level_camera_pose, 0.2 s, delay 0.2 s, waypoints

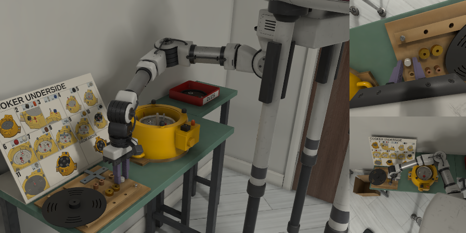R -142 663 1007, 0 100 -1, -56 0 -83, 26. Base. Camera 1447, 2 41 91, 100 -4 0
R465666502500600499444500417026 B500500500

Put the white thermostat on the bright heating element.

R465666502500600499445499416000
